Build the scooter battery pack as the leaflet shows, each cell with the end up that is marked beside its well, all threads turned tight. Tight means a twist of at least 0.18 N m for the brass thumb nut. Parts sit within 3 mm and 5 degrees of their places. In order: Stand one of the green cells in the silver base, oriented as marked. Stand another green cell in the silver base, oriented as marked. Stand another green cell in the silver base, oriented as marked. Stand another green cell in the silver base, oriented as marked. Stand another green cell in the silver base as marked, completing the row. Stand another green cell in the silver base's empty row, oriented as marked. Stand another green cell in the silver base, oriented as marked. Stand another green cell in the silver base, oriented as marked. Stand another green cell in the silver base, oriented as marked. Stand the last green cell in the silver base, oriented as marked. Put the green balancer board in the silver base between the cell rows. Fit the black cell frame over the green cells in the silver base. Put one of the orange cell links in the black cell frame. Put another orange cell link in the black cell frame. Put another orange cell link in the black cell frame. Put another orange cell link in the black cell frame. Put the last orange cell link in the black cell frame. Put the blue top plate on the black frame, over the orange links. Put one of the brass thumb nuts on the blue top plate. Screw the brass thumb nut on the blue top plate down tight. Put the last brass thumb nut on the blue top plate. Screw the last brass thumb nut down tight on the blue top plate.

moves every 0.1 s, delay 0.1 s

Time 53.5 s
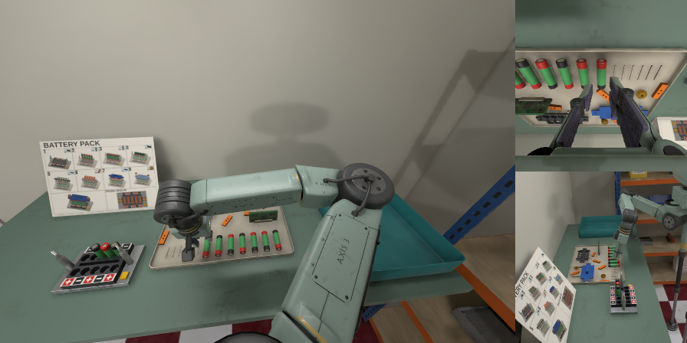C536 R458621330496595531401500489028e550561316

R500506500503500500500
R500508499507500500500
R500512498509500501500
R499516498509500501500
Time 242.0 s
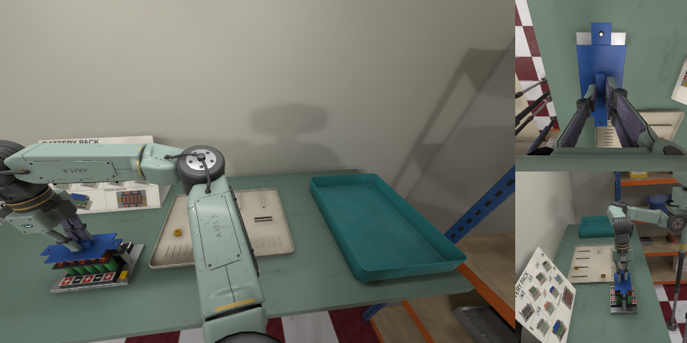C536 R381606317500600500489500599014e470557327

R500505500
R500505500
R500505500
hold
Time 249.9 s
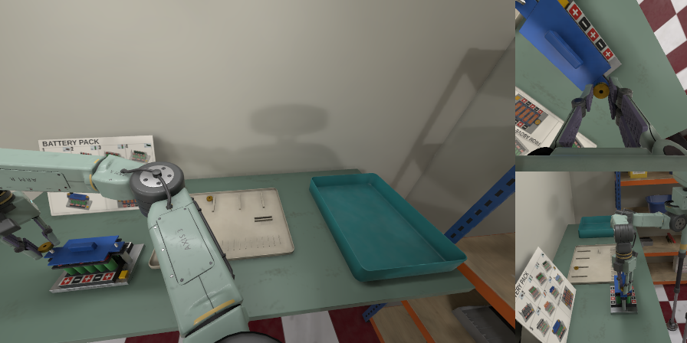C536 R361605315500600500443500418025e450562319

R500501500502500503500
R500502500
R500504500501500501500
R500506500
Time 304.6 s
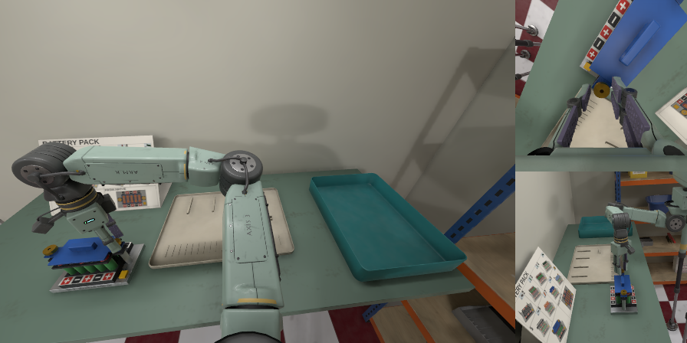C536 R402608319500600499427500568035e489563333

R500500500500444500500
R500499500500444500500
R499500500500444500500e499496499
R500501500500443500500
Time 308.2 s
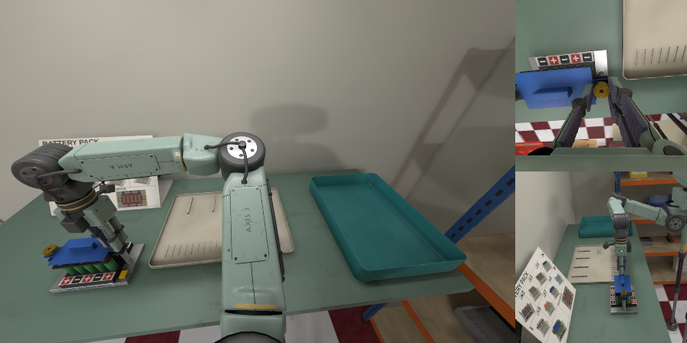C536 R401608319499600500600501491025e491551330

R501501500500556500500e499503501
R501501500499554500500
R501501500499534500500
R501501500500513500500
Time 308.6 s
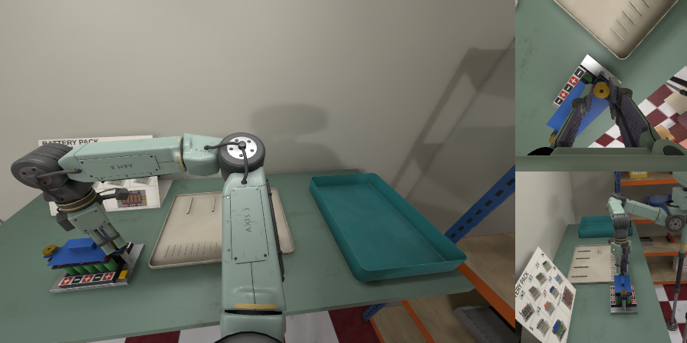C536 R401608319499600500566501425025e491551330

hold
R501501500500500499500
hold
R501501500500496499510
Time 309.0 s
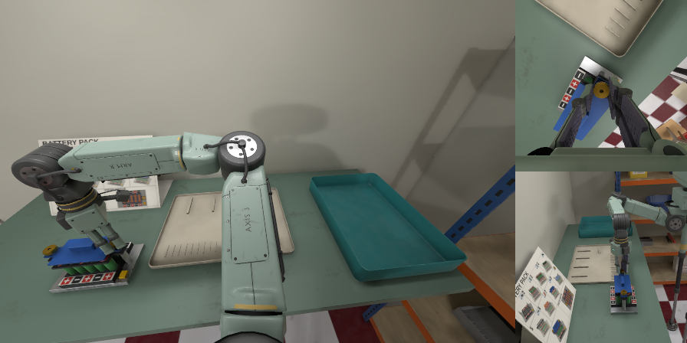C536 R401608319500600500562500421025e491550329

R501501500500477500500
R501501500500456500500
R500500500500444500500e498518506
R500499499500443499500
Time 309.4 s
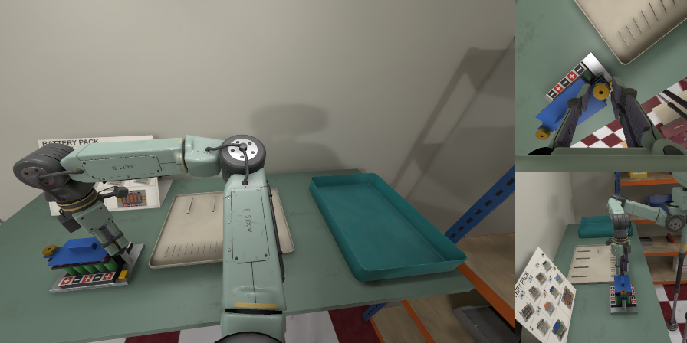C536 R402608319499600500588501453035e491552330

R500500500500444500500
R500500500500444500500
R500501500500444500500
R499500499500444500500
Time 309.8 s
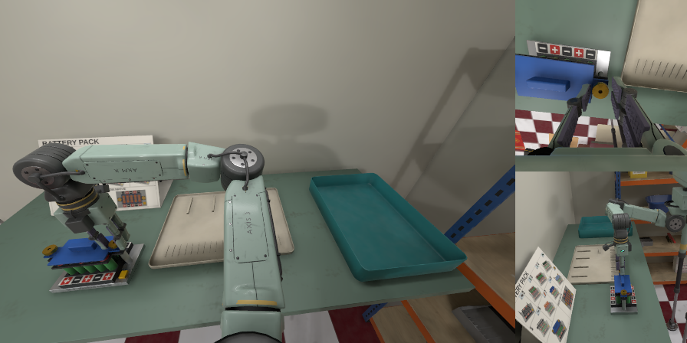C536 R402608319500600500595500532035e490559332

R500500500500444500500
R500500500500444500500e498501500
R500500500500443500500
R500499500500443500500
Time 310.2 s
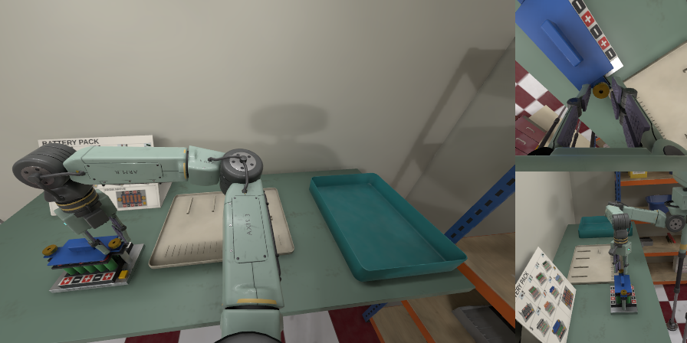C536 R402608319500600500541500591035e490562333

R500500500500443500500e499505501
R500501500500443500500e501495499
R500501500500444500500
R500500500500444500500
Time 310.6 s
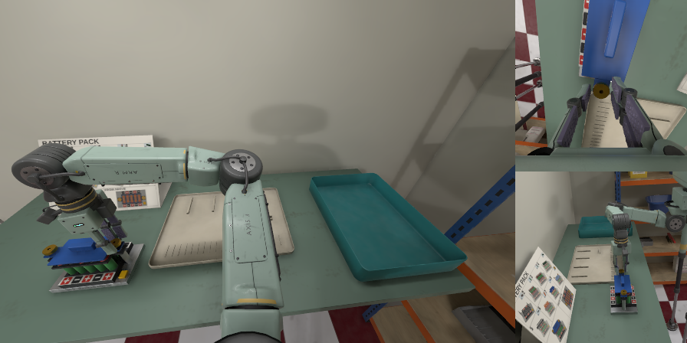C536 R402608319500600500462500592035e489562333

R500500500500443500500e501496499
R500500500500444500500
R500499500500443500500
R500500500500444500500e499504501
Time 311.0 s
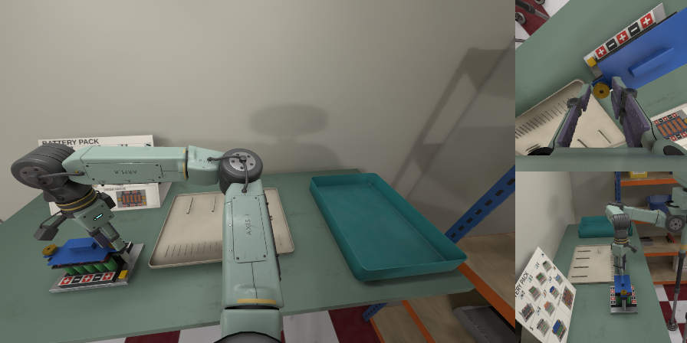C536 R402608319500600500406500535035e489562333

R500501501500444500500e502494499
R500500500500444500500
R500499500500444500500
R500500500500445500500e501495499
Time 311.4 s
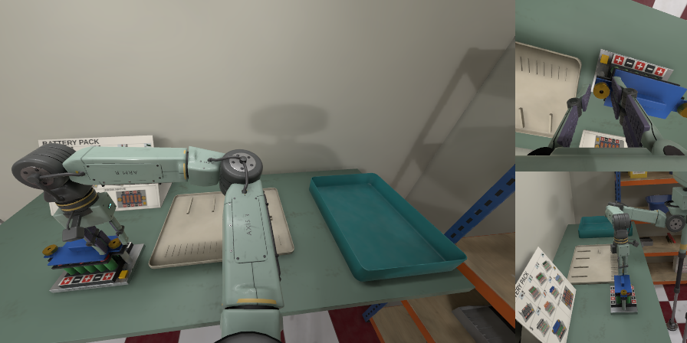C536 R402608319500600500411500455035e489562333

R500501500500445500500
R500500500500447500500
R500500500500466500500
R500500500500487500500
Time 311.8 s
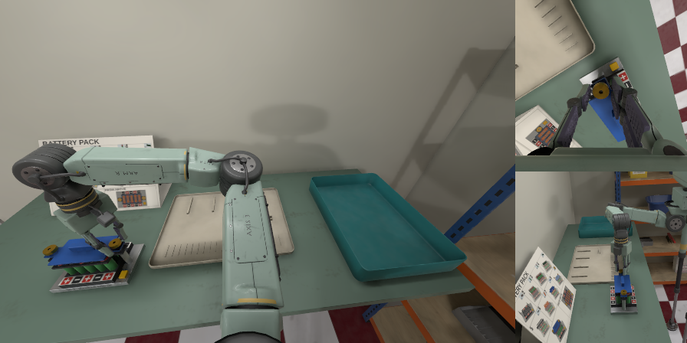C536 R402608319500600500466500406035e489563333

hold
hold
R500500500500523500465e501491498
R500500500500546500500
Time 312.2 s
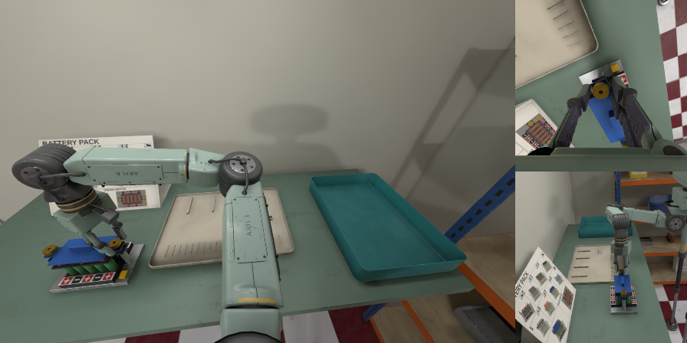C536 R402608319500600500468500405035e489564333

R500500501500556500500
R500500500500556500500
R500500500500557500500
R500500500500556500500
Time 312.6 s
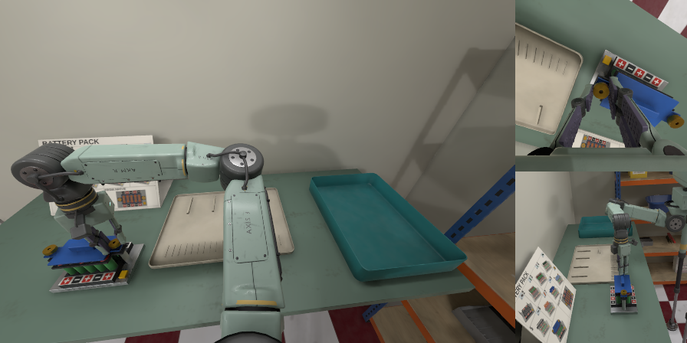C536 R401608319500600500410500457025e490558332

R500500500500556500500
R500500500500557500500
R500500500500557500500
R501500500500556500500e501500500
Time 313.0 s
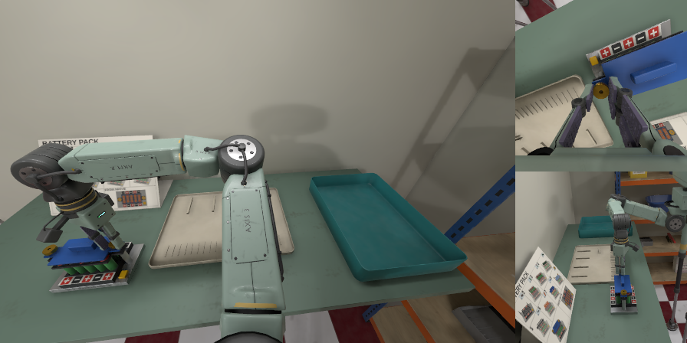C536 R401608319500600500407500537025e491552330

R501500500500556500500
R501500500500557500500e500500500
R501500500500557500500e500500500
R501500500500556500500
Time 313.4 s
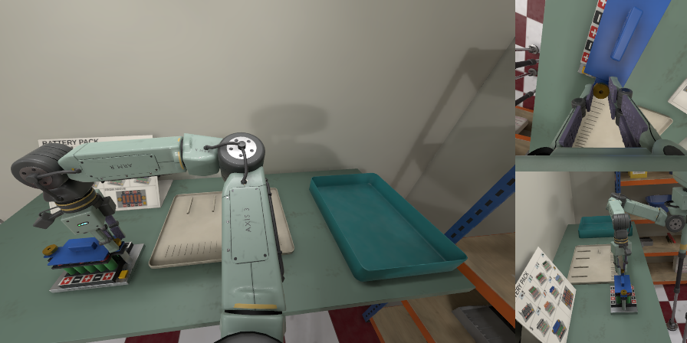C536 R401608319500600500463500593025e491551330

R501500500500556500500e500502501
R501500500500556500500
R501500500500556500500e500505502
R501500500500557500500e500506502
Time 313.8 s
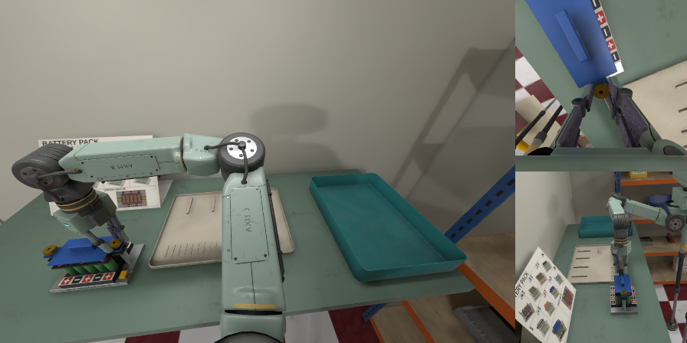C536 R401608319500600500541500591025e491551330

R501500500500557500500
R501501499500557500500e500500500
R501501499500556500500e500501500
R500501499499557500500e499498499
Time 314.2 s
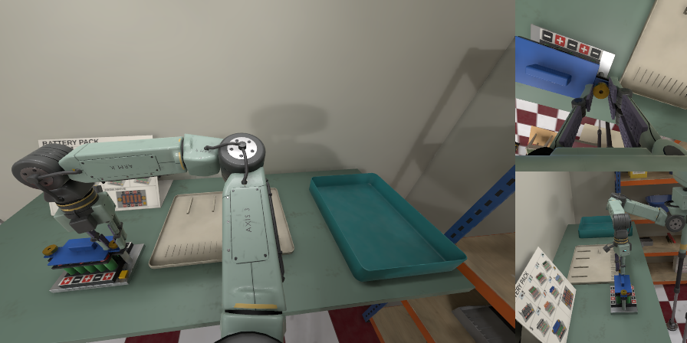C536 R401608320500600501595500532025e491551330

R500501499499556500500e500502501
R500501500500557500500
R500501500500556500500e501493497
R500501500500552500500e500501500
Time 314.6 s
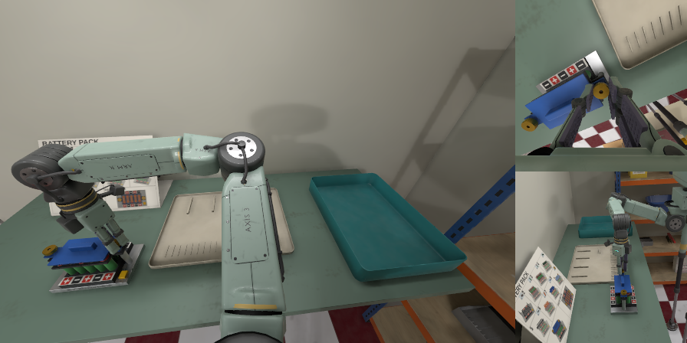C536 R401608319500600500588500453025e491550330

R500501500500534500500e500508503
R500501500500513500500
hold
hold
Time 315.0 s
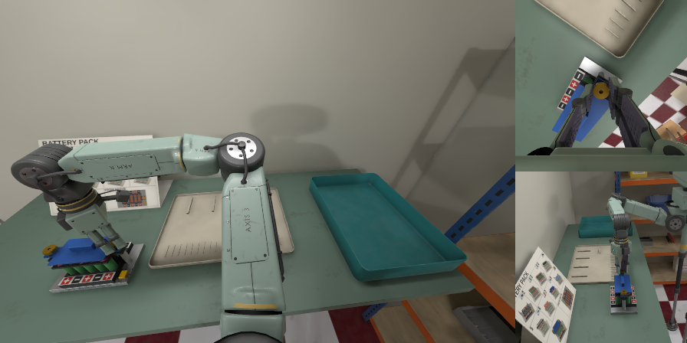C536 R402608319500600500562500422025e491551330

R500501500500477500510
R500501500500454500500
R500500499500443500500
R500499500500443500500e498517505
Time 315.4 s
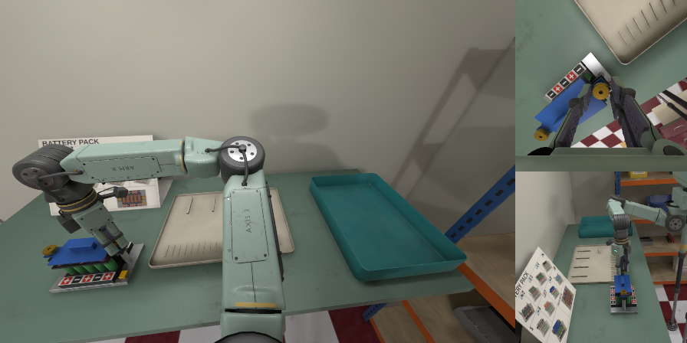C536 R402608319500600500589500454034e491553331

R500500500500444500500
R500500500500444500500
R500500500500443500500
R500500500500443500500
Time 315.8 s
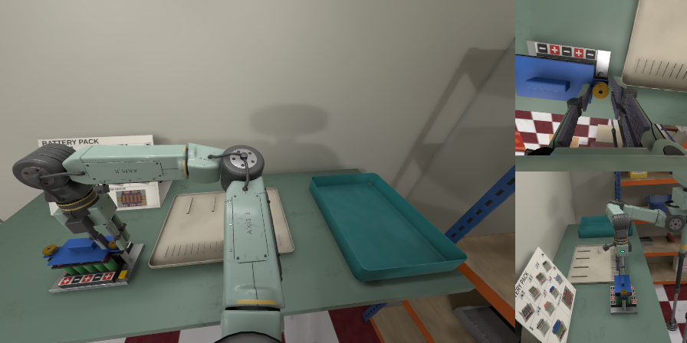C536 R402608319500600500594500533035e490559332

R500500500500444500500
R499500499500443500500e499499500
R500500500500443500500
R500500500500444500500
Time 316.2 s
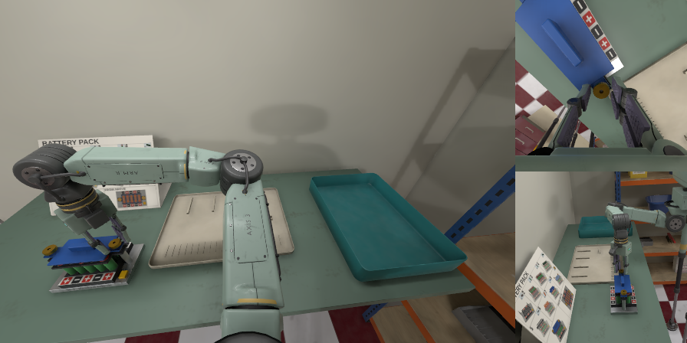C536 R401609319500600500540500591035e490563333

R500500500500444500500e500497499
R500500500500444500500
R500500500500444500500
R500500500500444500500e500504501
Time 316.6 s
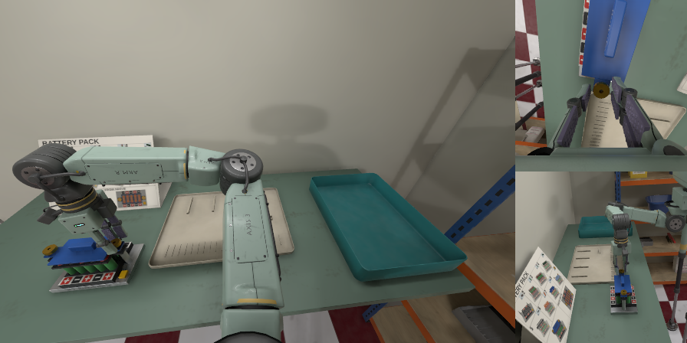C536 R402608319500600500461500592035e490562333

R500501501500444500500e500491498
R500500500500443500500
R500499500500444500500
R500500500500443500500e499501500
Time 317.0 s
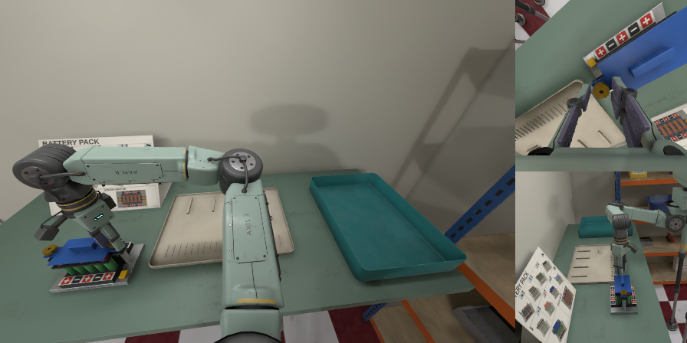C536 R401608319500600500406500535035e489562333

R500500500500444500500e501495499
R500500500500444500500
R500500500500444500500e500504501
R500501500500443500500e501495499
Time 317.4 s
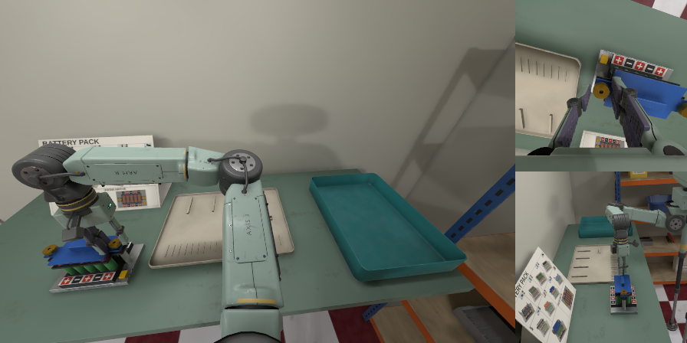C536 R401608319500600500411500455035e489563333

R500500500500444500500
R500499500500447500500
R500500500500467500500
hold
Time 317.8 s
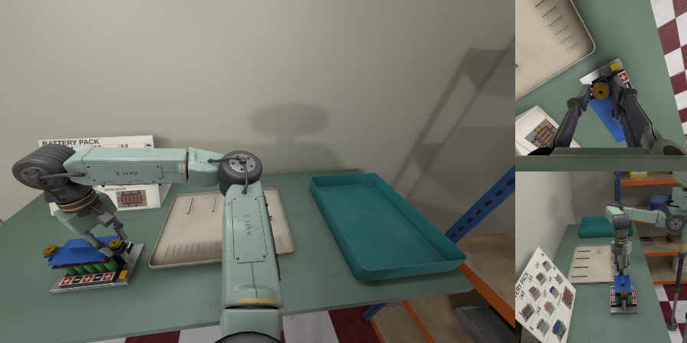C536 R402608319500600500467500406035e489563333

R500500500500498500500
hold
hold
R500500500500523500465
